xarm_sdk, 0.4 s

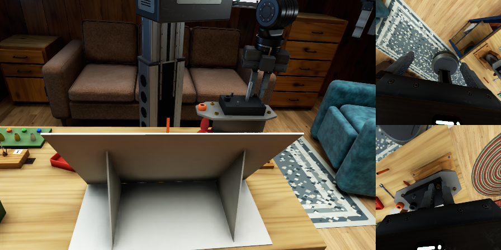R 532 -102 211, 0 0 -100, 68 73 0, 17. L 608 281 368, 0 0 -100, 0 -100 0, 110. Base. Camera 899 -651 484, -64 55 -54, 60 79 8
right.set_servo_cartesian([532.2, -102.2, 211.2, -180.0, 0.0, 137.2])
right.set_gripper_position(134)
left.set_servo_cartesian([608.1, 280.6, 368.4, 180.0, 0.0, 0.0])
left.set_gripper_position(850)
base.move(0.0, 0.0, 0.0)

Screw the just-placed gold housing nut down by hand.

right.set_servo_cartesian([532.3, -102.0, 212.2, -180.0, 0.0, 144.1])
right.set_gripper_position(3)
left.set_servo_cartesian([608.0, 280.4, 368.5, 180.0, 0.0, 0.0])
base.move(0.2, 0.0, 0.0)
